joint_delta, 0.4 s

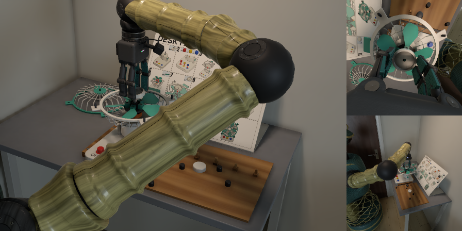R joints 140 48 58 111 -58 -88 -25, 640 -224 1015, 0 0 -100, -98 21 0, 56. Torso joints 429. Camera -397 -619 1543, 84 22 -49, 28 -96 4

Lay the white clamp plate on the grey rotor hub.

R494502491510491514503489
